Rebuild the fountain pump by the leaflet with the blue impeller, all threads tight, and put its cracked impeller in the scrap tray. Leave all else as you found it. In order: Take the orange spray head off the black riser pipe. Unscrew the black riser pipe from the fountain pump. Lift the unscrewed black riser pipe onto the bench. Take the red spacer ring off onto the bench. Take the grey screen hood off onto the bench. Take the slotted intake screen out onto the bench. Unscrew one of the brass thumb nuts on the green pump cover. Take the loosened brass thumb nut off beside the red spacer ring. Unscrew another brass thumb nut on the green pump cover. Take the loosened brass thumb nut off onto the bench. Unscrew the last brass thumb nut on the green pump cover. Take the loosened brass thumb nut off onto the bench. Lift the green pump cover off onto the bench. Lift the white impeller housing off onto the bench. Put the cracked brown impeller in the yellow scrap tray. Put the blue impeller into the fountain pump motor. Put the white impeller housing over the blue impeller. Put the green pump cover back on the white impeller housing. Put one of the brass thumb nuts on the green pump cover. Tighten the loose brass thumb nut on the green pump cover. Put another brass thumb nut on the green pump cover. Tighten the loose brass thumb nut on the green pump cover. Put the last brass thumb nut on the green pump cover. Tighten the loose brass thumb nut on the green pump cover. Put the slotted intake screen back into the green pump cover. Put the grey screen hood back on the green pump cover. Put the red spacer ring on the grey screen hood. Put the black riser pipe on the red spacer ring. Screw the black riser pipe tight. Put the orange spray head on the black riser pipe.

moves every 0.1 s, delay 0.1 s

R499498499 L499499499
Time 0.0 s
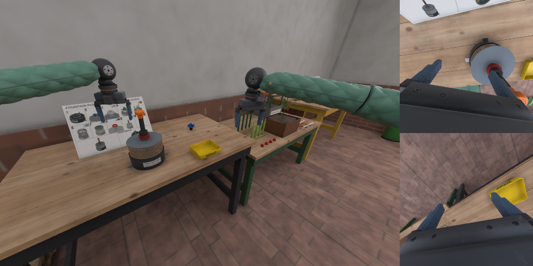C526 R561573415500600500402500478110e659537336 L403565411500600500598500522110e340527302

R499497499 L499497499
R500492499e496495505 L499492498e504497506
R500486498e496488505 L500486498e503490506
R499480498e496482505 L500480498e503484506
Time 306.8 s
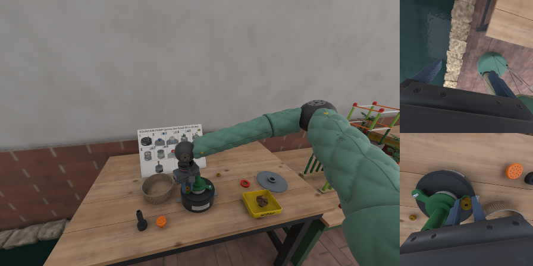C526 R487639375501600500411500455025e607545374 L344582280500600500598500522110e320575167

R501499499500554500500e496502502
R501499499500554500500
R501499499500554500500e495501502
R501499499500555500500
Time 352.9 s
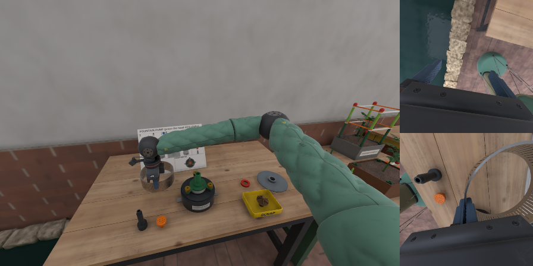C526 R453631374500600499479501598003e577558382 L345581280500600500598500522110e320575167

R529455495e525475494
R535460494e530479492
R540465492
R544469492
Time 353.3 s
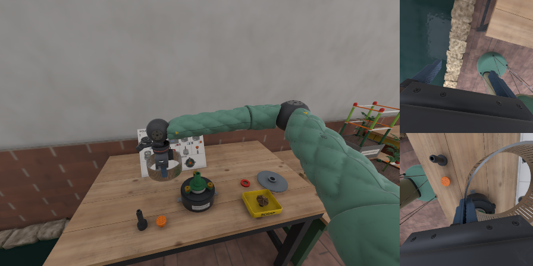C526 R463615373500600499479501598003e589547379 L345581280500600500598500522110e320575167

R547476492500501500500
R551482491
R551488491e545497482
R550496491e543501481
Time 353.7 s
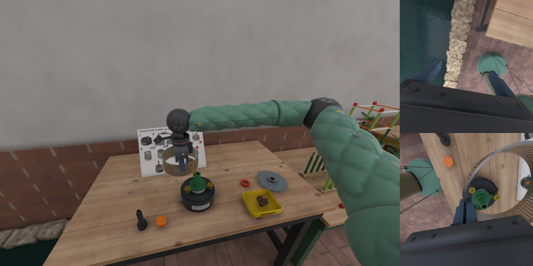C526 R486603369500600499479501598003e610543373 L344581280500600500598500522110e320575167

R546502491e541505481
R532508494
R517510497
R507507499
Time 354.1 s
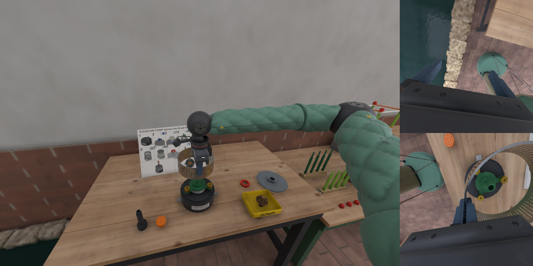C526 R502606366500600499479501598003e627545365 L344581280500600500598500522110e319575167

hold
R501499499
hold
hold
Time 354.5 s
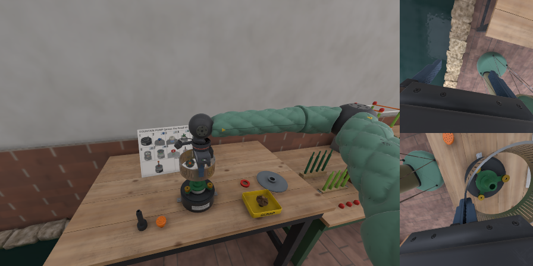C526 R503607366500600499479501598003e629546364 L344582280500600500598500522110e320575167

R502499499
hold
R501498499501500500500
R501503499
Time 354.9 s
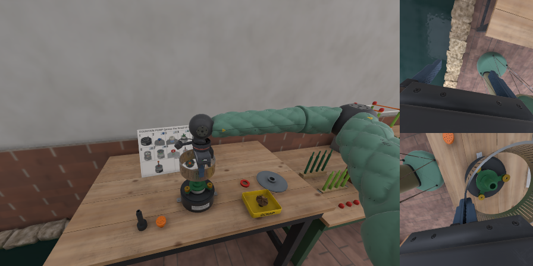C526 R503607366500600499479501598003e629546364 L344582280500600500598500522110e319575167

R501513499
R501520500
R501523500
R502524499e497511503
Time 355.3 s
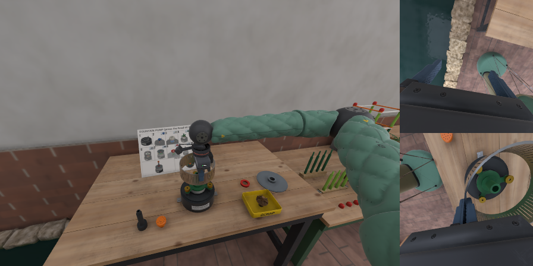C526 R503614366500600499479501598003e629549365 L344582280500600500598500522110e319575167

R502524499e497511503
R501523499e497512503
R501524499e497513503
R501524500
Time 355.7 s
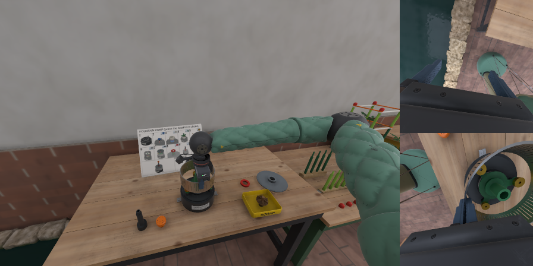C526 R503625366500600499479501598003e628553365 L344581280500600500598500522110e319575167

R501523500
R501521499
R501518499
R501513499
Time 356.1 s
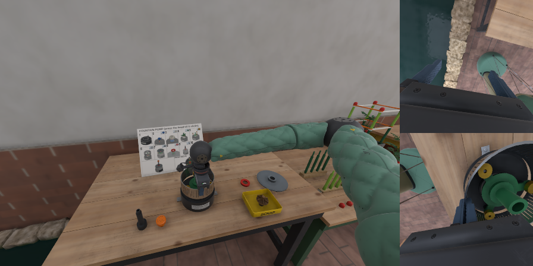C526 R503635366500600499479501598003e627559366 L344580280500600500598500522110e319575167

R501509499
R501505500
hold
hold
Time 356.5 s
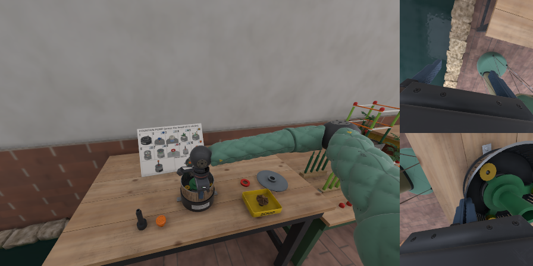C526 R503639366500600500479500598003e627562366 L344580280500600500598500522110e319575167

hold
R501500499500500500527
hold
hold
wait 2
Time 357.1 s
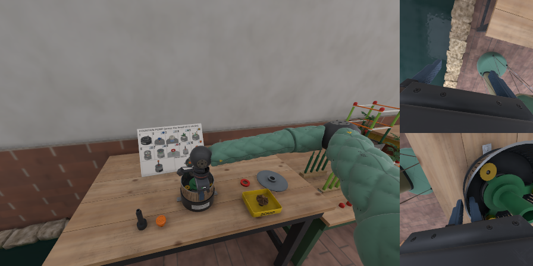C526 R503640366500600500479500598027e627562366 L344580280500600500598500522110e319575167

hold
R501491499
R501478499
R505469501
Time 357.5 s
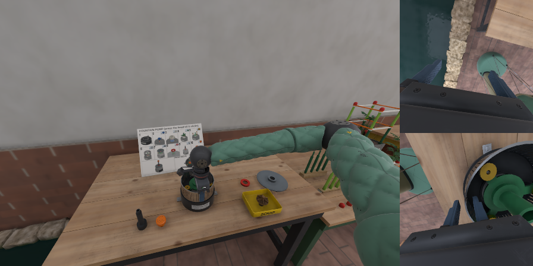C526 R503638366500600500479500598030e627561366 L344580280500600500598500522110e319575167

R512467504
R524472509500500500534
R537482515e532491479
R547491520e539497473
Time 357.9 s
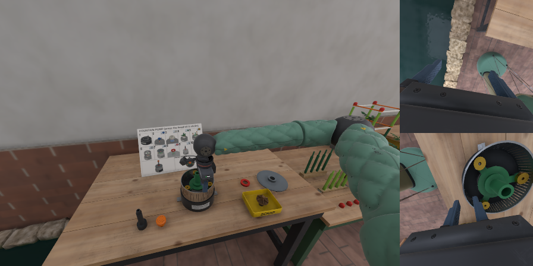C526 R508626368500600500479500598030e634556362 L344580280500600500598500522110e320575167

R549497521e538503472
R548502521e534506473
R549505521e532507472
R549507521e530506472
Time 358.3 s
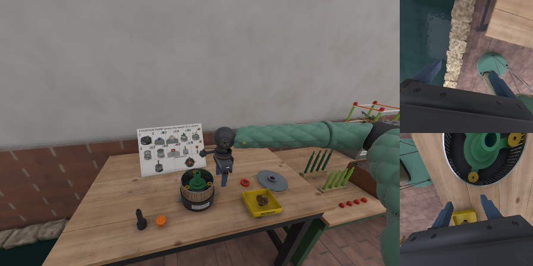C526 R526624376500600500479500598064e651556349 L344580280500600500598500522110e319575167

R548508521500500500500e525506474
R549509521e525506473
R548511520e520507476
R548511520e518507477
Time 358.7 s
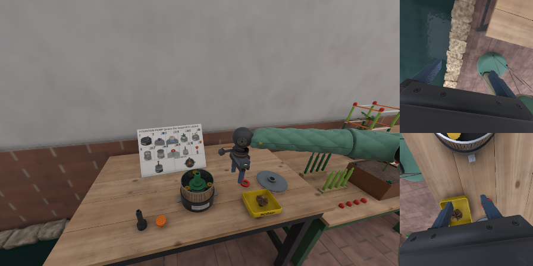C526 R549629387500600499479500598064e664559336 L343581281500600500598500522110e319575167

R548511521e517507478
R546513520e515506480
R546514519e512505483
R547515520e511506483
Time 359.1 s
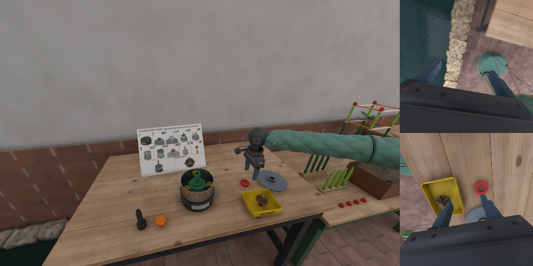C526 R567633396500600499479500598064e672562325 L343580281500600500598500522110e319575167

R547515520e509505486
R547517520e506504488
R546518520
R544519519
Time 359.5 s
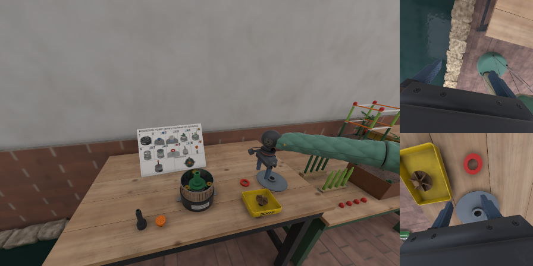C526 R590641406500600499479501598064e677563317 L343580281500600500598500522110e318575168

R542520517
R534519514
R520515508
R510510504
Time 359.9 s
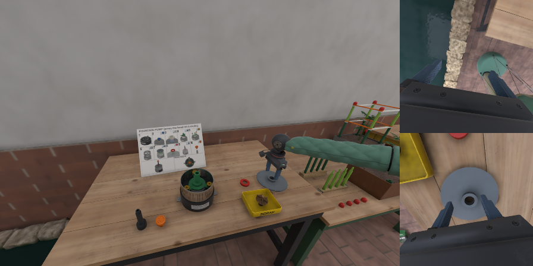C526 R607650414499600499479501598064e679566314 L343580281500600500598500522110e318575168

hold
R500500499
hold
hold
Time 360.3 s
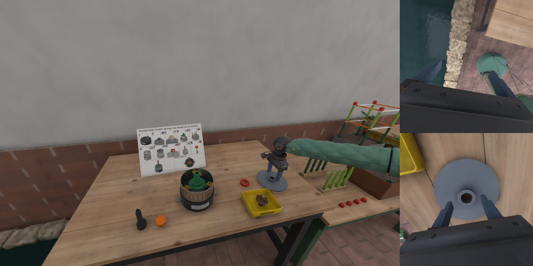C526 R610654415500600500479500598064e679566314 L343580281500600500598500522110e318575168

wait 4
R499498500
hold
hold
hold
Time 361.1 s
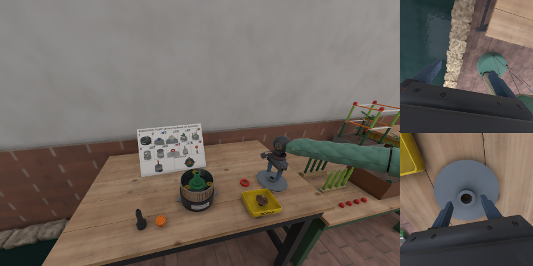C526 R610653415500600500479500598064e679566314 L343580281500600500598500522110e318575168

R500506499
R499514500
R499514500
R500510499
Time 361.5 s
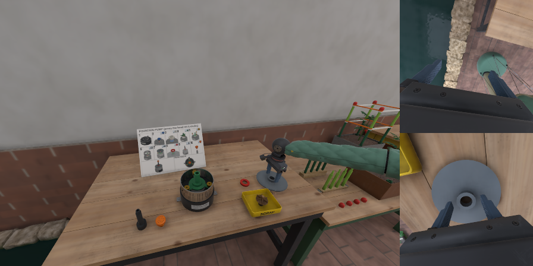C526 R609658415500600500479500598064e678567315 L343580281500600500598500522110e318575168

R501505499
R501502499
hold
hold
